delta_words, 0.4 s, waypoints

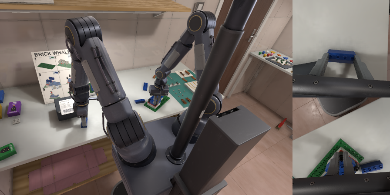R 155 688 799, 0 100 1, -99 1 -16, 8. L -242 720 632, 0 100 0, 21 0 -98, 56. Base. Camera 1551, 9 63 77, 99 -13 0

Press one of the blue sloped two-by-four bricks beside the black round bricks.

R up 1 tipnear 1 open 15 L right 14 up 33 away 7 ccw 2 close 13 B500500500
